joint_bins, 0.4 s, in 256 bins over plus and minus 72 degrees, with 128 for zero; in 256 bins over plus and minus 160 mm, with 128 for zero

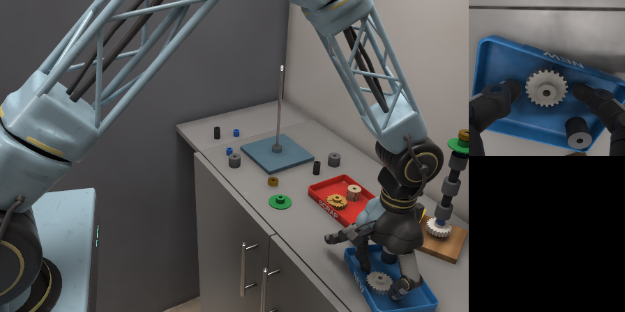R joints -16 40 -9 109 11 32 -106, 685 99 829, 1 1 -100, -27 96 0, 59, tips 0 -42 176, 30 122 159, 0 40 179, -30 125 157. Torso joints 479. Camera 276 -498 1514, 17 83 -53, 98 -20 1

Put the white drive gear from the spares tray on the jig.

128 128 128 128 128 128 128 81 128 132 128 128 128 128 128 123 127 128 128 128 128
